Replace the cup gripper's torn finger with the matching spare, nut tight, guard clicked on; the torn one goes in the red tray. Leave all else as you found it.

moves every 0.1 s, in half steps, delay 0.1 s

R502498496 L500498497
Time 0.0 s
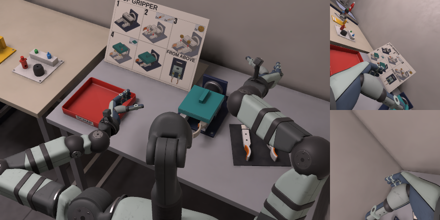C547 R573698484488508599593535508080t513490603i518589604m503590605r489590602e579673378 L475741487585494553551480416081t513510603i518411604m503411605r489410602e383739411

hold
Li501500500r500509501
Lm501500500r500536496
Li502500500m502500500r502554473
Lr502544457
Lr502521462
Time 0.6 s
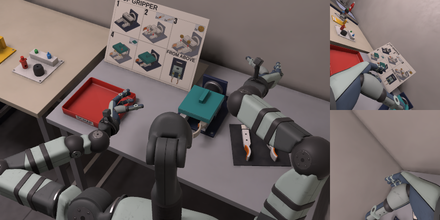C547 R573698484488508599593535508080t513490603i518589604m503590605r489590602e579673378 L475741487585494553551480416081t513510603i519411604m504411605r489446597e383739411

hold
hold
Lr500499496
Lr500499496
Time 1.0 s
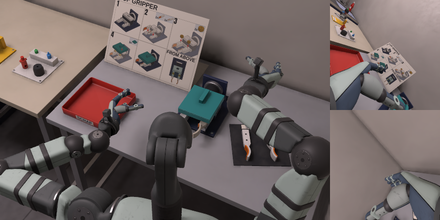C547 R573698484488508599593535508080t513490603i518589604m503590605r489590602e579673378 L475741487585494553551480416081t513511603i520411604m505411605r491467559e383739411

Ri501500500r500491501
Rm501500500r500464495
Ri502500500m502500500r502446473
Rr502457456
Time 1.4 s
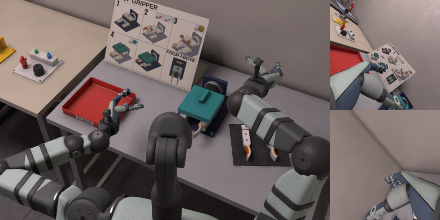C547 R573698484488508599593535508080t513490603i518589604m503590605r489577603e579673378 L475741487585494553551480416081t513511603i520411604m505411605r491466555e383739411

Rr502480460
hold
hold
Rr500500498
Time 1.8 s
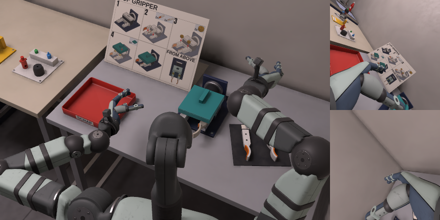C547 R573698484488508599593535508080t513489603i520589604m505590605r491534558e579673378 L475741487585494553551480416081t513511603i520411604m505411605r491466555e383739411

R502494499r500500499 L503492498
R502482499e500484503 L503480498e501480502
R502466496e500466503 L500464497e501464502
R501452494e500456500 L500450497e500454500
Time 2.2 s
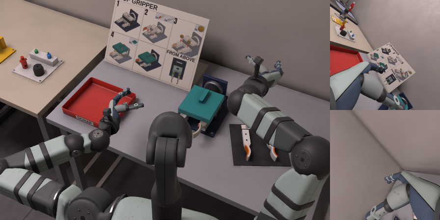C547 R573696484488508599593535508080t513489603i520589604m505590605r491534556e579672378 L475739487585494552550480416081t513511603i520411604m505411605r491466555e384738411

R502446496e500456500 L502444496e501452502
R502450496e498458501 L502450496e501454502
R503458498e500460503 L502458496e501458502
R502460499e500460503 L500458497e501458502
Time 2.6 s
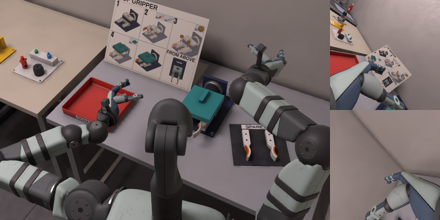C547 R573685484488508599593535508080t513489603i520589604m505590605r491534556e579660377 L475728487585494552550480416081t513511603i520411604m505411605r491466555e384726411

R502460499e501460504 L500460497e501458502
R502470496e502460506 L500470497e500462500
hold
hold
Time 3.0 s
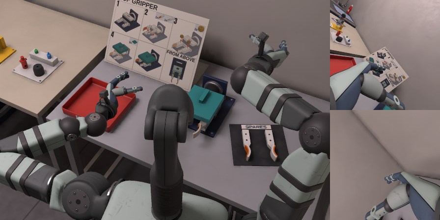C547 R573678484488508599593535508080t513489603i520589604m505590605r491534556e579654378 L475721487585494552551480416081t513511603i520411604m505411605r491466555e383720411

hold
hold
L503496498
hold
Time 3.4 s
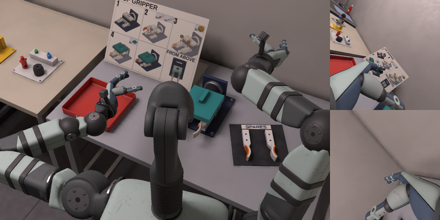C547 R573678484488508599593535508080t513489603i520589604m505590605r491534556e579653378 L475721487585494553551480416081t513511603i520411604m505411605r491466555e383719411

B502505498
B506515493
B510526488
B513536484
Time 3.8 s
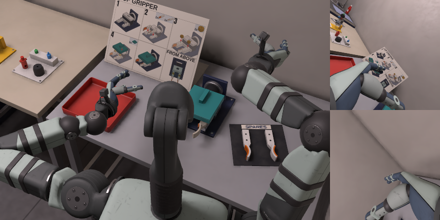C547 R574678484489508599593536508080t513489603i520589604m505590605r491534556e577653379 L475720488585494552550480416081t513511603i520411604m505411605r491466555e382719414

B516544480
B519550477
B522555475
B523557474
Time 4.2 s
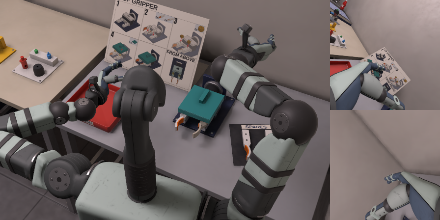C547 R564678492495508600594535502080t513489603i520589604m505590605r491534556e563653386 L466721501588494547545480413081t513511603i520411604m505411605r491466555e370719432

B522557473
L500498497 B522556474
B521554475
B518547478
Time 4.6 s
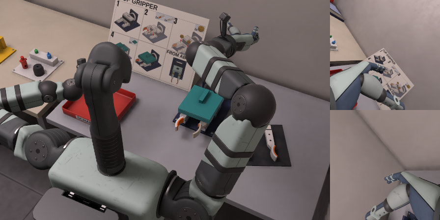C547 R555678503503508600593535495080t513489603i520589604m505590605r491534556e545653397 L457721520592494540538480410081t513511603i520411604m505411605r491466555e356719459

B515540482
B512532486
B508522490
B504511494
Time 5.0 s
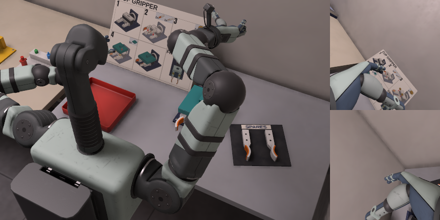C547 R548678512508508599593535489080t513489603i520589604m505590605r491534556e533653406 L452721534594494534533480408081t513511603i520411604m505411605r491466555e347719479

hold
hold
hold
hold
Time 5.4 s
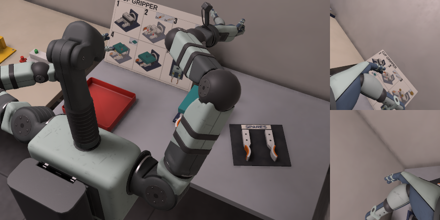C547 R548678512509508599593535488080t513489603i520589604m505590605r491534556e531653407 L452720536594494533532480407081t513511603i520411604m505411605r491466555e346719482

hold
hold
hold
hold
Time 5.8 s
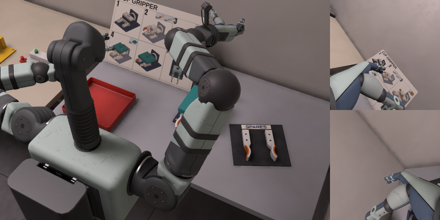C547 R547678513509508599593535488080t513489603i520589604m505590605r491534556e530653408 L451721536594494533532480407081t513511603i520411604m505411605r491466555e346719481

hold
R503504495496498498500i500499501 L507500497504502505500i500501501
R512528490472484481500t500503501i500494501m500496500 L532508492515512529500t500496501i500506501m500504500
R524554486448468464500t500507501i500490501m500493500 L564518484529524556500t500493501i500510501m500507500
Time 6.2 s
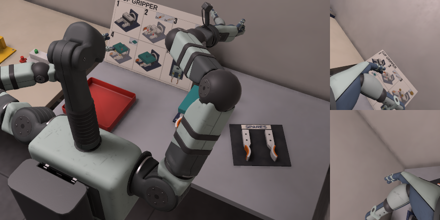C547 R547678512509509599593534489080t513489603i520589604m505590605r491534556e531653407 L452721536594495533531481407081t513511603i520411604m505411605r491466555e346719482

R533568481441456458500t500510501i500489500m500490500e559524465 L583520479538532570500t500490501i500511500m500510500
R533572481441452455500t500506500m500490500e569536471 L588522478539534568500t500490500m500511500
R531574481444448453500t500505500i500500499m500495500 L586522480541536567500t500489500i500506499m500511500
R525572483448444452500i500501500m500499500 L583524479541540564500t500490500m500511500
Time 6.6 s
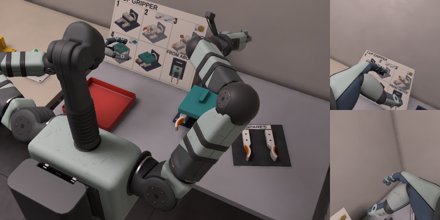C547 R553695509488553584599501514065t513499604i520576605m505578605r491534556e545660399 L470728531592538514507520402063t513499604i520425605m505423605r491466555e360699494

R523570484453442451500t500513501i500494500m500495500r500500499 L582522478543542563500t500495500i500505500m500505500
R523572484457440450500t500502500i500499500m500499500 L584524477543544560500i500501500m500501500
R525576483462436449500t500507500i500497500m500496500 L588524476545546556500t500487499i500507500m500505499r500500499
R526576482467434449500t500497499i500503500m500501500 L588526476544548555500t500499500i500501500m500502500r500500501
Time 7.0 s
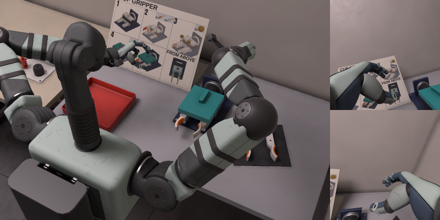C547 R558710505482580558583481552055t513506605i520573605m505575605r491534555e551664396 L485734528572569506467542415050t513492604i520429605m505430605r491466555e375687499

R523576481473432447500r500500501 L590528474544552552500t500493500i500504500m500504500r501500500
R521576481480432447500m500501500 L587528474543554547500t500504500i500499500m500499500r500500501e610472507
R519580479486432444500t500498500 L587528474543556545500m500499500e611480501
R519580479491432443500 L586528473542560543500e616486494
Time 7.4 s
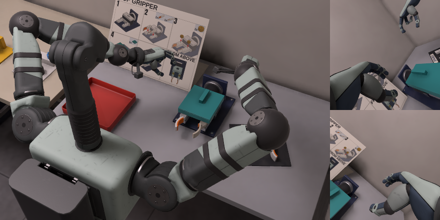C547 R563727501494594533538471588059t513504604i520576605m505576605r491534556e557670394 L504741523543589511424543452041t513486604i520432605m505433605r492466555e399677501

R520580477495432443500 L586530473542562540500
R520582477499432442500 L584530474542564536500
R521584475505434439500 L584532474540568534500
R520580477511440440500e531552493 L580530475537568530500
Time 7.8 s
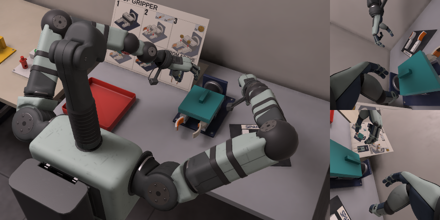C547 R569745497519593532478472593060t513503604i520576605m505576605r491534556e563678393 L522748518523594525403523505046t513490604i520431605m505432605r491466556e424675498

R515562480511452453500e525544496 L561524480527554522500
R507540487508468468500 L538514487517534512500
R499518493505484483500 L515504493509518505500
R495502497502496493500
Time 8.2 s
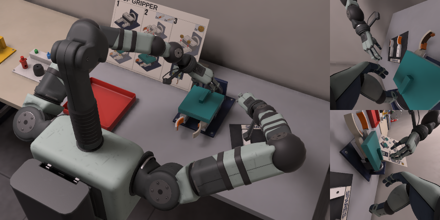C547 R574759493535580548439481577060t513503604i520576605m505576605r491534556e568686391 L536754514520591536411501545046t513490604i520431605m505432605r491466556e442679493

L494498499
R497498500
hold
hold
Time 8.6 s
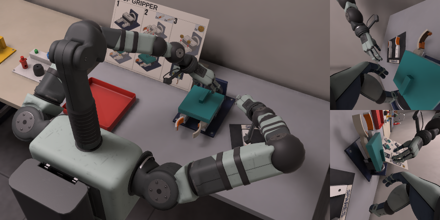C547 R573759493537579550437482575060t513503604i520576605m505576605r491534556e568687391 L536754514520591537412500548046t513490604i520431605m505432605r491466556e443679492

hold
R496496498 L494498499
hold
hold
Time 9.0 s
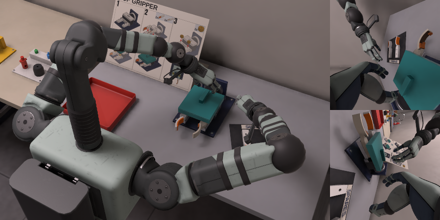C547 R574760493537579549437482575060t513503604i520576605m505576605r491534556e568687391 L537754514520591537412500548046t513490604i520431605m505432605r491466556e443679492

hold
L495518504t500498500i500502500m500501500
L493538508t500495500i500505500m500505500
L493542508t500495500
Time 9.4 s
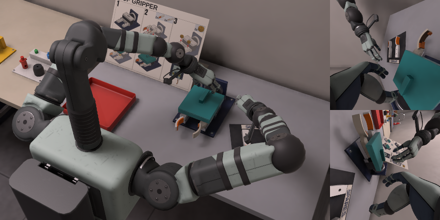C547 R574759493537579549437482575060t513503604i520576605m505576605r491534556e568687391 L536755514520591537412500548045t513490604i520432605m505432605r491466556e443680493

L495538507t500495500i500505500m500505500
L497532505t500496500i500505500m500505500
L498526504t500496500i500505500m500505500
L498518501t500496500i500505500m500505500
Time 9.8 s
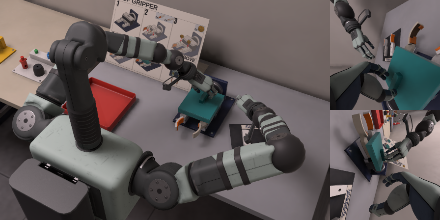C547 R574760493537579549437482575060t513503604i520576605m505576605r491534556e568687391 L536764516520591537412500547033t513484604i520438605m505438605r491466556e445685495

L497514500t500496500i500505500m500505500
Lt500496500i500505500m500505500
L497500500t500496500i500505500m500505500
Lt500496500i500505500m500505500
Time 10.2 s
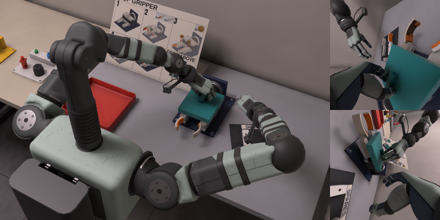C547 R574759493537579549437482575060t513503604i520576605m505576605r491534556e568687391 L536767516520591537412500548023t513479604i520444605m505444605r491466556e446687495

Lt500496500i500505500m500505500
Lt500496500i500505500m500505500
Lt500501500i500506500m500505500
Li500506500m501500500
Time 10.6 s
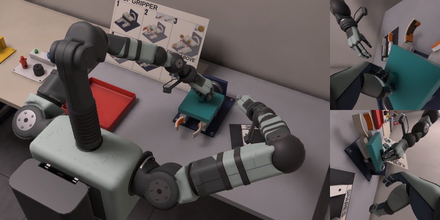C547 R574759493537579549437482575060t513503604i520576605m505576605r491534556e568687391 L536767516520591537412500548014t513476605i520449606m505450605r491466556e446687495

Lt500492498i500503498m500503498r500500499
Lt501484496i499505497m500505497r500500497
Lt502479493i498508496m499508496
hold
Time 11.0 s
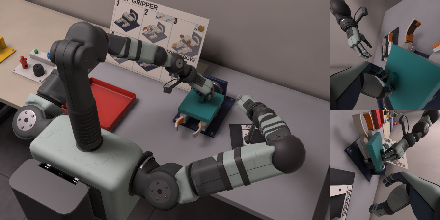C547 R574760493537579549437482575060t513503604i520576605m505576605r491534556e568687391 L536767516520591537412500548012t513475604i520451605m506451605r491466555e446687495

Li498510497m499509496r500500498
Lt501485495i499509497m500508496r500500498
L496498498t501488496i499507497m500507497r500500498
Lr500500498
Lt501486496r500500498
Lt501487496i499507498r500499498
Lr500499498
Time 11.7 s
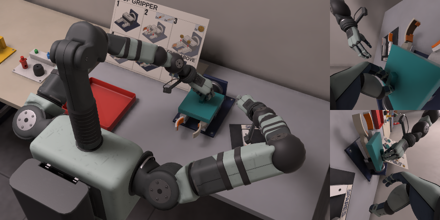C547 R574760493537579549437482575060t513503604i520576605m505576605r491534556e568687391 L536767516520591537412500548011t513475604i520451605m506451605r491466550e446687495

Lt502479492i498511496m499510495
L496502498t504469485i497517493m498515492r500499499
Lt505465482i496519491m498517490r500499499
L494500499t504468485i497517493m500515492
L494500499500500500500t505465482i495517492m502516491
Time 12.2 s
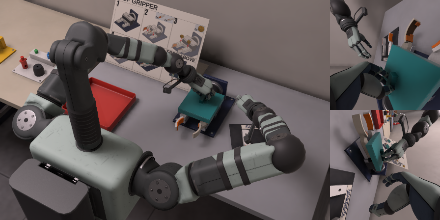C547 R574759493537579549437482575060t513503604i520576605m505576605r491534556e568687391 L536767516520591537412500548010t513474604i521452605m502452605r491464548e446687496

L493502498500500500500t504464481
L492500496m496515492
L492494496i491517492
L492486496
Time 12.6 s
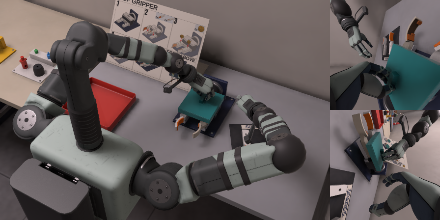C547 R574760493537579549437482575060t513503604i520576605m505576605r491534556e568687391 L536767517521590537412501547010t515475604i525453605m507452605r491464547e445687496

L493474495
L495460497i493519490m498517490
L495456497t503468484i493518491m498516491r500499499
R496498498 L498468497t503473488i495515493m499513493
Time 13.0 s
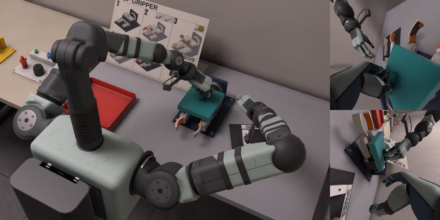C547 R574759493537579549437482575060t513503604i520576605m505576605r491534556e568687391 L536763516520591537412500547010t514474604i522451605m506451605r491464547e444684495

L500484500t503470485i495517492m498514492
Lt504466482i494518491m497516491
Lt505465482m498517491
hold
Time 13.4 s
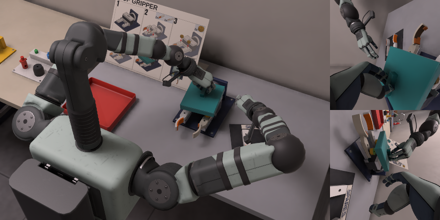C547 R574760493537579549437482575060t513503604i520576605m505576605r491534556e568687391 L536759516520591537412500547009t514473604i516450605m502453604r491463546e444682494

R477498503488496504500 L479486506t501470486i500517493m500512494
R443500512470488514500 L452470520t499473488i500516493m499510495e460484514
R415500522457484519500 L428464537500500500500t497476490i500515494m500508496e440478517
R405502525452482523500 L414472546t497478491e434480517
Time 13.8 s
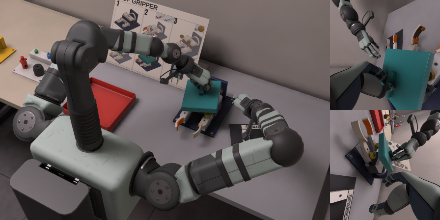C547 R568760494531585543434486574060t513503604i520576605m505576605r491534556e566683396 L532756518520591537412500547009t516473604i517450606m503454604r491463546e439680495

R406504524453480525500 L409486547t497479492i500514495m500507497e434486517
R411504523454480526500 L410498544500500503500t497480492i500513495e435494518
R423504518462484523500 L413512542t498480493i499512495
R443504512474488518500 L419530539500502503500t500481493m499509495
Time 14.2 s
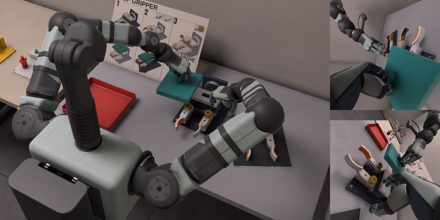C547 R548761499510599513425498566060t513503604i520576605m505576605r491534556e559679415 L513753529520591537412500547011t513474604i520451606m505451606r491463546e424676499

R467502506486492511500 L432548534i498510496
R486498501494496505500 L449568526
L467580516t502481494
L479584509
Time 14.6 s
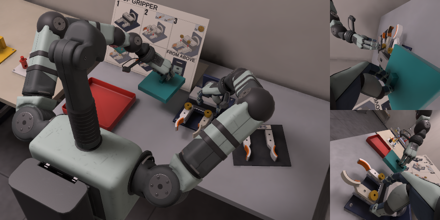C547 R539762500500600500421500562060t513503604i520576605m505576605r491534556e556681423 L499763536519591537412499548011t511474604i520452605m505450605r491463546e416680503

L490576503
L497564500
L499548498t503481493m500509496
L499532498
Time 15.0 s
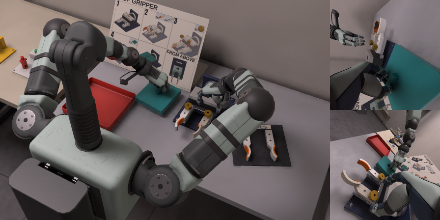C547 R539762501500600500421500562060t513503604i520576605m505576605r491534556e556681423 L496780538519591537412499548011t511475605i521452605m505451605r491463546e418690508

L498516497
hold
L498502497
R499500498 L499502498
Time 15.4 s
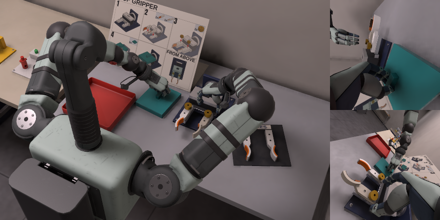C547 R539762500500600500421500562060t513503604i520576605m505576605r491534556e556681423 L496784538519591537412499548011t512475604i521452605m505451605r491463546e419692509

hold
R498506501t500504500i500497500m500497500 Lt502490497i499504498m500504498
R498520507t500506500i500496500m500495500 L499500498t500499500i500499500m500500501
R495528509i500496500m500495500 Lt500501500m500499500
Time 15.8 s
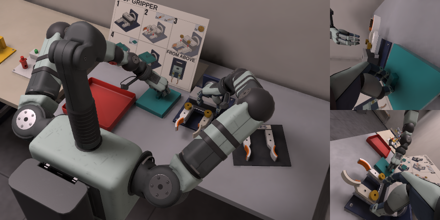C547 R539763501500600500421500562057t513505604i520574605m505574605r491534556e556681423 L496784538519591537412499548012t512476605i521452605m505451605r491463546e419693509

R495528509t500505500i500496500m500495500 Li500499500m500499500
R497528505t500505500i500495500m500495500 Li500499500m500499499
R498528501t500505500m500495500 Lt500501500i500498500m500499500
R499524498t500504500i500495500m500495500 L498490497t500504500i500493501m500494500
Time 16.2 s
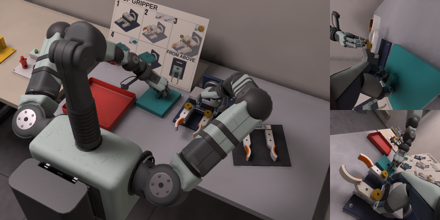C547 R539770503500600500421500562045t513511604i520569605m505568605r491534556e556685427 L496784538519591537412499548014t512477605i520451605m505449605r491463546e419692509

R499516498t500504500i500495500m500495500 L498472494t501508499i501487500m500491500r500501504
R499508498t500504500i500495500m500495500 L497452490502496499500t501509500i500486500m500488500r500503505
Rt500504500i500495500m500495500 L497440487503490495500t501510500i499488500m500488500r500501504e474466487
Rt500504500i500495500m500495500 L499428486510474484500t500510500i499489500m500488500r500501504
